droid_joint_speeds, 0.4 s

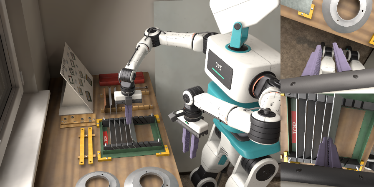R joints 86 48 -103 98 85 -75 -29, 468 -248 101, 0 0 -100, -98 18 0, 1. L joints 108 50 -106 129 -82 81 94, 341 180 218, -1 0 -100, 30 -95 0, 31. Torso joints 376. Base. Camera 837 1142 1135, -25 -82 -52, -95 30 -1

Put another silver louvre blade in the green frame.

[-0.03, 0.04, -0.05, 0.07, -0.04, 0.10, 0.07, 1.00, -0.01, 0.00, 0.00, 0.00, -0.01, 0.00, 0.00, 0.76, 0.003, 0.000, 0.000, 0.000]
